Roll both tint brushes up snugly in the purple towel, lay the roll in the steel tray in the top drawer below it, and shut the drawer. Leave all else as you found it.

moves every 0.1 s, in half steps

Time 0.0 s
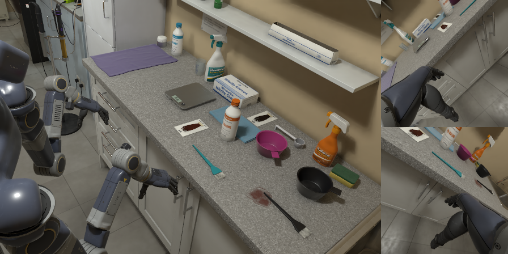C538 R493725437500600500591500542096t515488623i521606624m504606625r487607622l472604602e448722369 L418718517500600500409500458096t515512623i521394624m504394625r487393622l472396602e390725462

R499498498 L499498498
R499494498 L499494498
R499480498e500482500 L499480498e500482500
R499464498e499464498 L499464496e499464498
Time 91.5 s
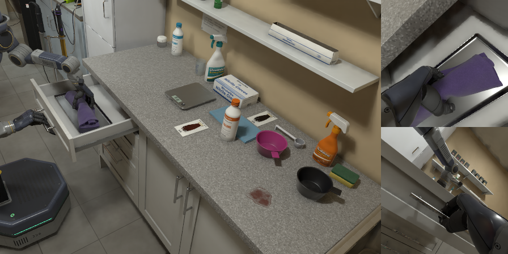C538 R348751557566557549545418535000t515541623i523548623m505546622r487547621l471554611e314683477 L384750589469591472423458451063t515493624i521415625m504415624r488417622l471414610e306700620

L494504501504500495500i500488499m500488500r500490498
L493504500505500494500r500494499
L493504500505500494500i500495500
L493502500502500494500i500498500m499497501r500502501
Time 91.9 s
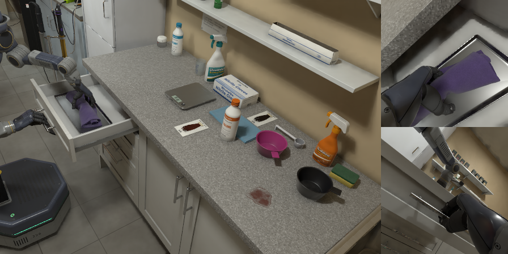C538 R348751557566557549545418535000t515541623i523548623m505546622r487547621l472554611e314683477 L384750589475594476421465450072t515494624i521406624m505407624r488407620l472411609e304701620

L494498501502498494500t500502500i500498500m499496501r500502501l500498499
L496484502507498490500t500503500l500497499
L494464501511500485500i500500501m500498501
L494442501514500478500i500504501m500503500
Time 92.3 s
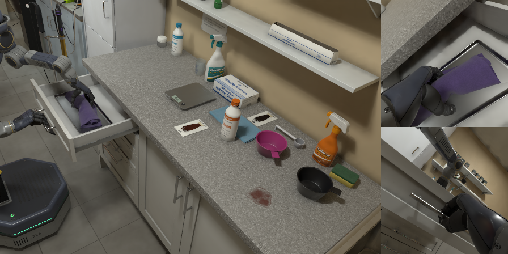C538 R348751557566557549545418535000t515541623i523548623m505546622r487547621l472554611e314683477 L384745590484597481418476448077t515496624i521404625m504403625r488409621l472408608e301702620

Rl502493497 L495424504517500473500i500505501m500506500
L490414510514500478500
L483410517508500486500i500502500
L477410525
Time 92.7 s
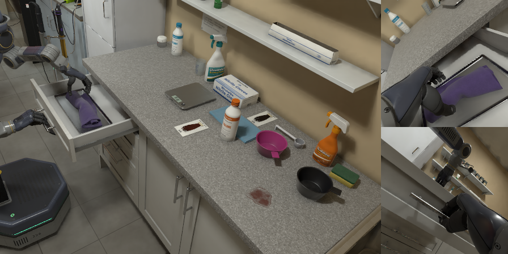C538 R348751557566557549545418535000t515541623i523548623m505546622r487547621l471554610e314683477 L383728592498599489416493446072t515496624i521409625m504409625r488409621l472408608e297704621

L471412533m500501500
L465420544
Rr501499500 L458434554501500498500
L452452566502498497500
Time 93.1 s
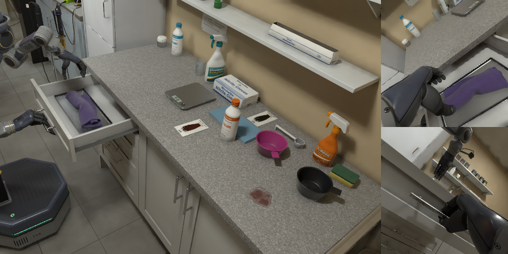C538 R348751557565557549545418535000t515541623i523548623m505546622r487547621l471554610e314683477 L376711602500600490416494446072t515497624i521410625m504410625r488409621l472408608e297704623

Rl503494498 L446464577504496495500
Rr500498499 L443472582504496495500
L441474583504496495500
L443476585504496495500
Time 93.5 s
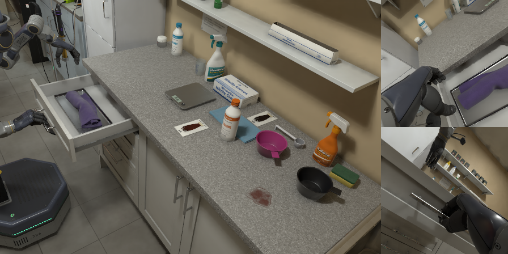C538 R348751557566557549545418535000t515541623i523548623m505546622r487547621l472554610e314683477 L363704622505600493418500443072t515497624i521410625m504410625r488409621l472408608e286707624

L443476585505496494500
L443476585505496494500
L443476585504496495500
L457482563502496497500
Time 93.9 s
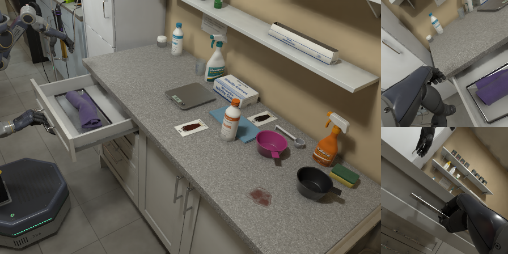C538 R348751557566557549545418535000t515541623i523548623m505546622r487547621l472554610e314683477 L351699640509599495420505441072t515497624i521410625m504410625r488409621l472408608e276709621

L481492526
Ri497489495 L495498504
hold
hold
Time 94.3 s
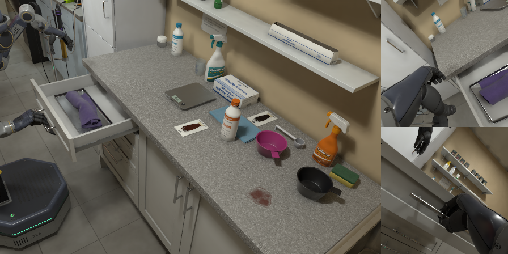C538 R348751557566557549545418535000t516541623i525547623m505546622r487547621l472554610e314683477 L350698642509599496420505440072t515497624i521410625m504410625r488409621l472408608e276709621

Ri495490495l502494498
hold
L498500499
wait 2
R499498504 L497500500
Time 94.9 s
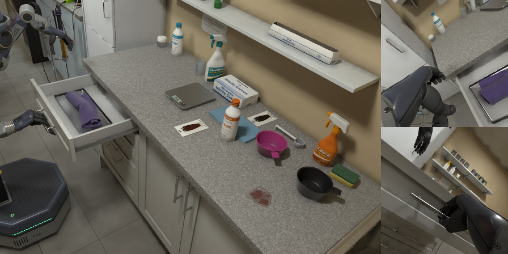C538 R348751557566557549545418535000t516541623i525547623m505546622r487547621l472554610e314683477 L350698642509599496420505440072t515497624i521410625m504410625r488409621l472408608e276709621

R528502526
R562508550i495489495m500497499r501498499
R584502564t504530484i495490495r501497499l500498499e517530525
R591498569e516528526
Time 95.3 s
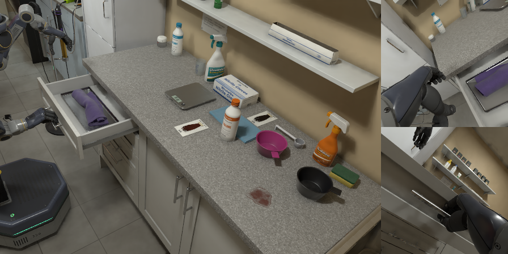C538 R360753566566557549545418535000t515545622i525546623m504545622r488544620l474549608e317688481 L350698641510599496420505440072t515497624i521410625m504410625r488409621l472408608e275709621

R589496568e519530529
R587496564e518530530
R584494561i495489494m501496498e517530535
R582494560e519530539
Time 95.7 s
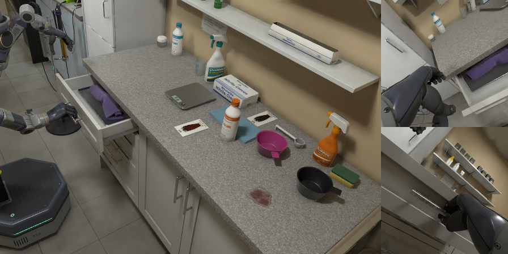C538 R379753581566557549545418534000t515546621i522548624m505546622r489543620l473549608e322695488 L350698642509599496420505440072t515497624i521410625m504410625r488409621l472408608e276709621

R580494561e518532543
R581494559t505526486i498486493e516532549
R582494560e516530556
R581494559
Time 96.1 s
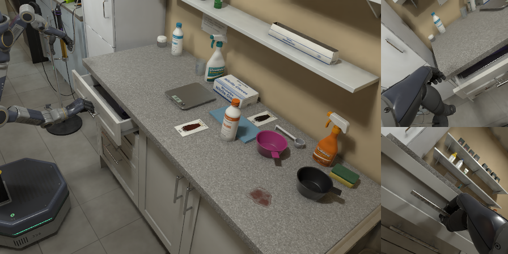C538 R398753594566557549546418535000t515546622i521550624m505546622r489543620l473549608e326702499 L350698642509599496420505440072t515497624i521410625m504410625r488409621l472408608e276709621

R574494554e522526558
R565494547e525520553
R552494538i498484492e519514546
R539494528e512510538
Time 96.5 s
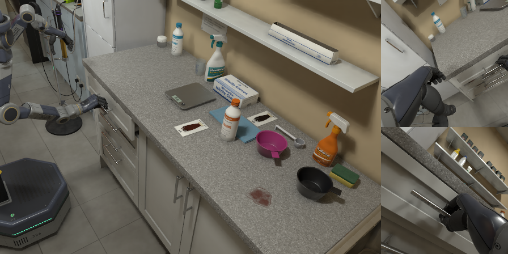C538 R410753603566557549546418535000t515546622i521550624m505546622r489543620l473549608e331706512 L350699642509599496420505440072t515497624i521410625m504410625r488409621l472408608e276709621

R529494521e508508530
R523494517i497486493e504506525
R511494508
R503494502
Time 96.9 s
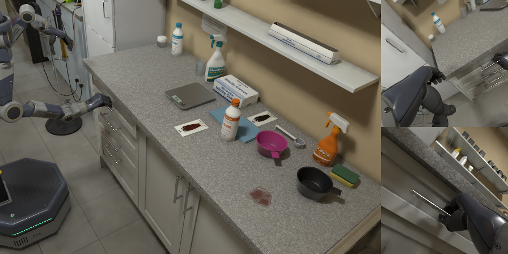C538 R415753607566557549545418534000t515546622i522550625m505546623r489543620l473549608e332708517 L350699642509599496420505440072t515497624i521410625m504410625r488409621l472408608e276709621

Ri498485492
hold
Ri498484492
R503494500
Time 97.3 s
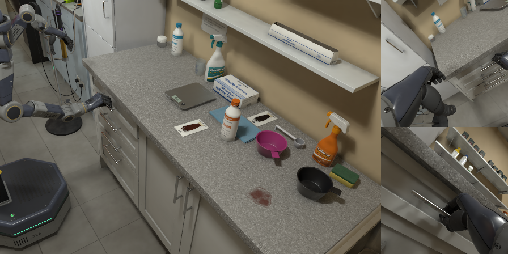C538 R416753607566557549545418534000t515546622i522551625m505546623r489543620l473549608e332708517 L350698642509599496420505440072t515497624i521410625m504410625r488409621l472408608e276709621

R506496502
R509494504
R508494506e504502508
R508494503e505500506
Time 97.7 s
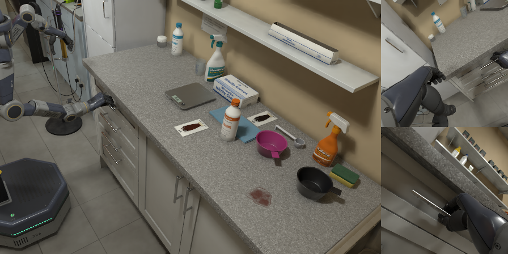C538 R418753609566557549545418534000t515547621i523550624m505546623r489543620l473549608e331708520 L350699642509599496420505440072t515497624i521410625m504410625r488409621l472408608e276709621

R506494502e501500508
R508492503e495502514
R511492505e493504517
R512492507
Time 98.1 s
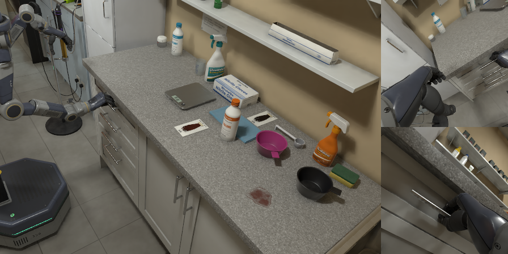C538 R418753609566557549545418535000t515546622i523548624m505546623r489543620l473549608e331709523 L350698642510599496420505440072t515497624i521410625m504410625r488409621l472408608e276709621

R497496498i496487493
hold
hold
hold
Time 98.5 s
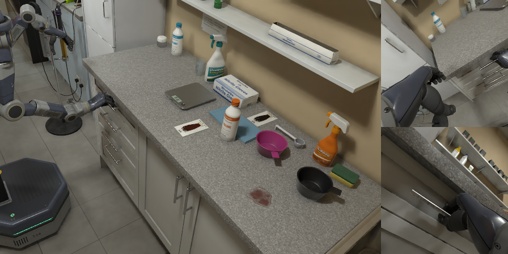C538 R418753609566557549545418534000t515547621i524549624m505546623r489543620l473549608e332709521 L351699642509599496420505440072t515497624i521410625m504410625r488409621l472408608e276709621

hold
hold
R497498500500500500500
Rt503524486i496487494m499496498
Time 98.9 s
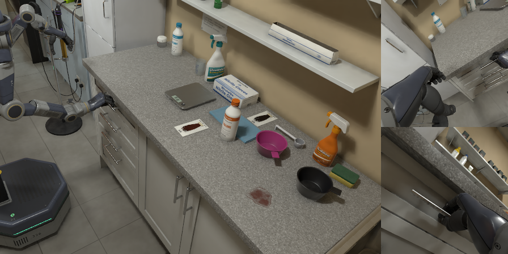C538 R418753609567556549545417534000t515547621i524549624m505547623r489543620l473549608e332709521 L350699642509599496420505440072t515497624i521410625m504410625r488409621l472408608e276709621

hold
Rt503523485i497487493m499497498
R500496497
Rt505522485i503487493m500497499
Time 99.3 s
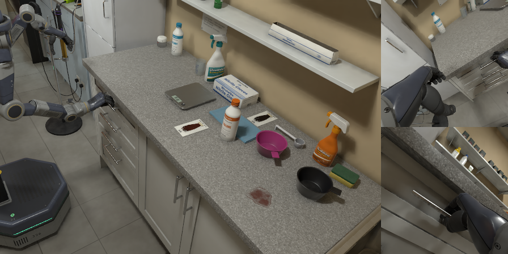C538 R418753609566556549545417534000t512547620i518551624m503547622r489543620l473549608e332709521 L350699642509599496420505440072t515497624i521410625m504410625r488409621l472408608e276709621

Rt505521486i504487494
Rt502511492i501496498m500503502r499506501l498505501
Rt498485502i499515504m499515503r498516502l498513502
Rt498468506i501527506m499523504r498526502l499520501
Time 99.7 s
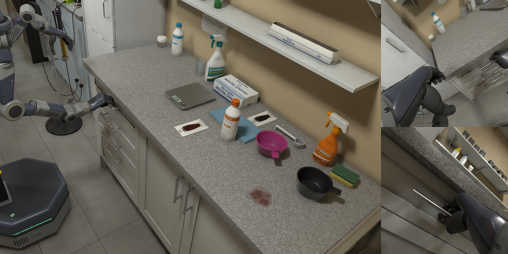C538 R418753609566556549545417534000t514549616i524551624m503549622r487552621l471557610e332709522 L350699642509599496420505440072t515497624i521410625m504410625r488409621l472408608e276709621

Rt498466506i500527505m498523504l500517500
Rt499473505i500524503m499521503r501511500
Rt500490501i499522501m500520501r501508500l501508499
Rt501499501i499522501m501522501r501509500
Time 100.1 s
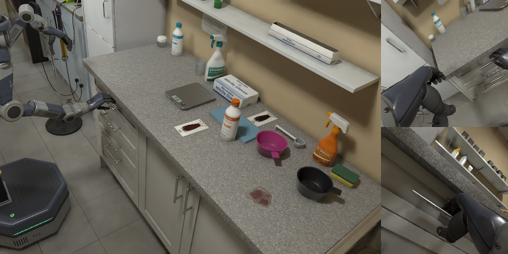C538 R417753608566556549545417534030t513517623i522563624m503561622r488568621l472573609e332709520 L350698641510599496420505440072t515497624i521410625m504410625r488409621l472408608e276709621

Rt501502501i499522501m501524503r500510500
Rt501503501i498521501m502525504r500509501l500501500
R508492506i497521501m504524504r500508501
R497476498i498520501m504524503
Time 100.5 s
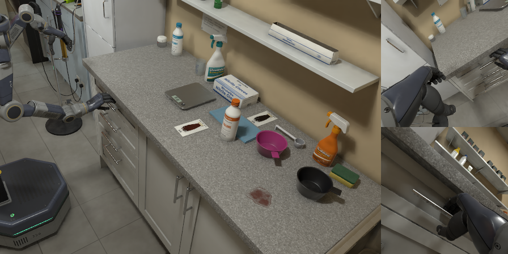C538 R417754608567556549545417534033t514520624i520569623m504567622r488573621l473575609e332708520 L350698641510599496420505440072t515497624i521410625m504410625r488409621l472408608e276709621

R481462486t501501500i498519501m503523503
R468464476m503517502r500499500
R455456467i499503500m501508501r500495500
R440442453i501490501m500507500
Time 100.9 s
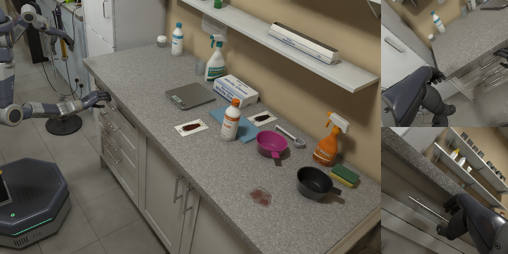C538 R410745602566557549546418534047t514521624i519586625m507579626r488575622l473575609e336705506 L351699643509599495420505440072t515497624i521410625m504410625r488409621l472408608e276709621

R433438446i501488501m499509500
R436464446i501489500m499504500
R443476449i501494500m498489500
R453480453m498487499
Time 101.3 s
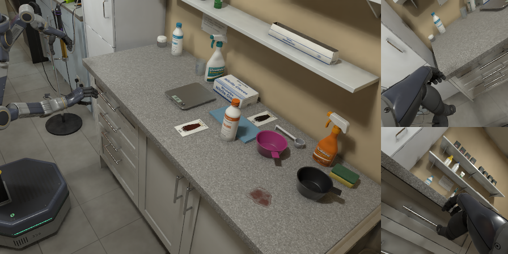C538 R397736591567556549545417533043t515521624i520574625m506584626r488573622l473575609e334696489 L350698642510599496420505440072t515497624i521410625m504410625r488409621l472408608e276709621

R470490470m498489499
Rm499494499
R494502498
Rm500499500
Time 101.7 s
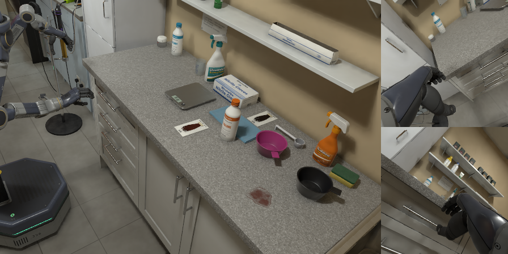C538 R394735588566557549545418534037t515521624i521572626m504572625r488573622l473575609e334693485 L350699642509599496420505440072t515497624i521410625m504410625r488409621l472408608e276709621

R498500499499500502500
hold
R498500499
hold
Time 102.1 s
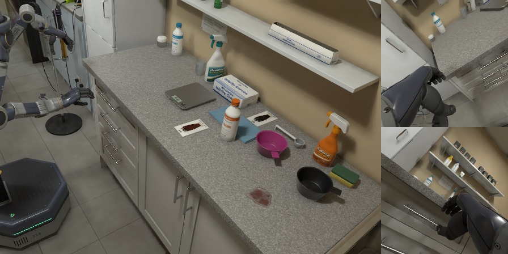C538 R394735588566557549546418534037t515521624i521572626m504572625r488573622l473575609e333693485 L350699642509599496420505440072t515497624i521410625m504410625r488409621l472408608e276709621

hold
hold
hold
hold
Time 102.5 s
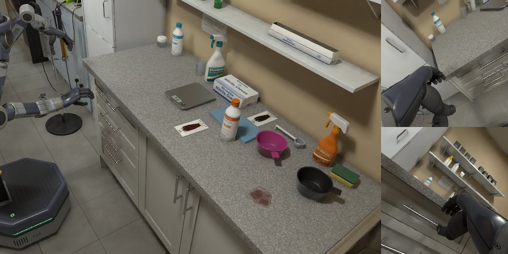C538 R394735588566557549546418534037t515521624i521572626m504572625r488573622l473575609e333693485 L350699642509599496420505440072t515497624i521410625m504410625r488409621l472408608e276709621

hold
hold
hold
hold
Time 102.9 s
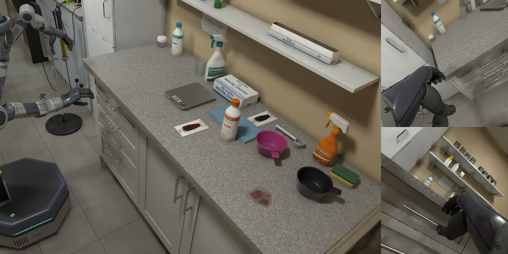C538 R394735588566557549546418534037t515521624i521572626m504572625r488573622l473575609e333693485 L350699642509599496420505440072t515497624i521410625m504410625r488409621l472408608e276709621

done
